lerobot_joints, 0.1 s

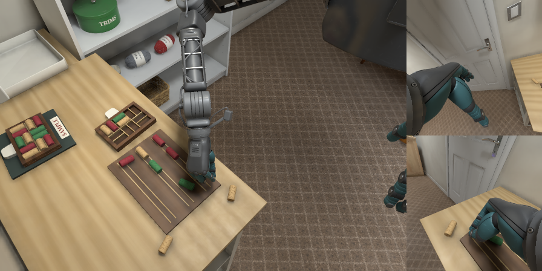R joints 12 66 -38 112 59 -37 29, 472 -256 64, -6 32 -94, 97 24 1, 0, tips 15 37 124, 18 48 125, 7 44 68, -10 41 60. L joints 99 33 -71 114 67 -103 88, 493 54 454, 5 -11 -99, -98 -19 -3, 96, tips 15 12 123, 21 -106 124, 4 -106 125, -13 -107 122. Torso joints 506. Base. Camera 808 -76 817, -49 -30 -82, -52 85 -1
{"right_j1.pos": 12.4, "right_j2.pos": 66.0, "right_j3.pos": -38.1, "right_j4.pos": 112.3, "right_j5.pos": 59.0, "right_j6.pos": -36.6, "right_j7.pos": 28.6, "right_grip.pos": 0, "right_thumb_x.pos": 14.6, "right_thumb_y.pos": 36.9, "right_thumb_z.pos": 124.1, "right_index_x.pos": 17.8, "right_index_y.pos": 48.3, "right_index_z.pos": 124.6, "right_middle_x.pos": 6.6, "right_middle_y.pos": 43.6, "right_middle_z.pos": 68.2, "right_ring_x.pos": -9.8, "right_ring_y.pos": 41.3, "right_ring_z.pos": 60.4, "left_j1.pos": 99.2, "left_j2.pos": 32.6, "left_j3.pos": -71.2, "left_j4.pos": 114.2, "left_j5.pos": 67.1, "left_j6.pos": -102.7, "left_j7.pos": 87.6, "left_grip.pos": 100, "left_thumb_x.pos": 15.0, "left_thumb_y.pos": 12.0, "left_thumb_z.pos": 123.1, "left_index_x.pos": 21.1, "left_index_y.pos": -105.6, "left_index_z.pos": 124.2, "left_middle_x.pos": 4.0, "left_middle_y.pos": -106.2, "left_middle_z.pos": 125.3, "left_ring_x.pos": -12.6, "left_ring_y.pos": -106.9, "left_ring_z.pos": 121.5, "t1.pos": 505.7, "forward.pos": 0.0, "left.pos": 0.0, "turn_left.pos": 0.0}

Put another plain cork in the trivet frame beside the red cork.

{"right_j1.pos": 12.9, "right_j2.pos": 66.6, "right_j3.pos": -38.0, "right_j4.pos": 111.9, "right_j5.pos": 63.8, "right_j6.pos": -35.6, "right_j7.pos": 26.2, "right_grip.pos": 31, "right_thumb_x.pos": 14.6, "right_thumb_y.pos": 11.2, "right_thumb_z.pos": 124.6, "right_index_x.pos": 15.8, "right_index_y.pos": 80.1, "right_index_z.pos": 127.7, "right_middle_x.pos": 6.6, "right_middle_y.pos": 43.6, "right_middle_z.pos": 73.3, "right_ring_x.pos": -9.8, "right_ring_y.pos": 40.2, "right_ring_z.pos": 65.0, "left_j1.pos": 99.2, "left_j2.pos": 32.6, "left_j3.pos": -71.2, "left_j4.pos": 114.2, "left_j5.pos": 67.1, "left_j6.pos": -102.7, "left_j7.pos": 87.6, "left_grip.pos": 100, "left_thumb_x.pos": 15.0, "left_thumb_y.pos": 11.9, "left_thumb_z.pos": 123.1, "left_index_x.pos": 21.1, "left_index_y.pos": -105.6, "left_index_z.pos": 124.2, "left_middle_x.pos": 4.0, "left_middle_y.pos": -106.2, "left_middle_z.pos": 125.3, "left_ring_x.pos": -12.6, "left_ring_y.pos": -106.9, "left_ring_z.pos": 121.5, "t1.pos": 505.7, "forward.pos": -0.1, "left.pos": -0.2, "turn_left.pos": 0.0}
